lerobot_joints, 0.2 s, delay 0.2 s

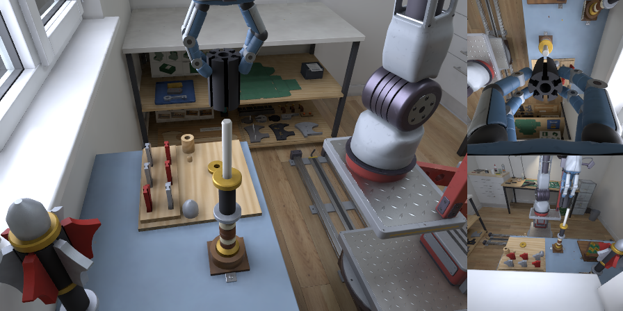R joints -16 4 93 0 84 16, 724 124 470, -1 0 -100, 100 0 -1, 40, tips 18 -28 146, 18 28 146, -18 29 146, -18 -28 147. Torso joints 365. Base. Camera 790 617 686, -13 -77 -63, -99 16 1
{"j1.pos": -16.2, "j2.pos": 3.7, "j3.pos": 92.9, "j4.pos": 0.1, "j5.pos": 83.7, "j6.pos": 15.9, "grip.pos": 32, "thumb_x.pos": 18.4, "thumb_y.pos": -27.6, "thumb_z.pos": 146.2, "index_x.pos": 18.4, "index_y.pos": 28.4, "index_z.pos": 146.2, "middle_x.pos": -18.4, "middle_y.pos": 28.8, "middle_z.pos": 146.5, "ring_x.pos": -18.4, "ring_y.pos": -28.4, "ring_z.pos": 146.6, "t1.pos": 364.5, "forward.pos": 0.0, "left.pos": 0.0, "turn_left.pos": 0.0}

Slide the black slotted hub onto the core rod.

{"j1.pos": -20.6, "j2.pos": 5.5, "j3.pos": 92.0, "j4.pos": -1.0, "j5.pos": 83.5, "j6.pos": 20.5, "grip.pos": 30, "thumb_x.pos": 18.4, "thumb_y.pos": -26.5, "thumb_z.pos": 146.8, "index_x.pos": 18.4, "index_y.pos": 27.3, "index_z.pos": 146.8, "middle_x.pos": -18.4, "middle_y.pos": 28.2, "middle_z.pos": 146.4, "ring_x.pos": -18.4, "ring_y.pos": -27.9, "ring_z.pos": 146.6, "t1.pos": 364.5, "forward.pos": 0.0, "left.pos": 0.3, "turn_left.pos": 0.0}
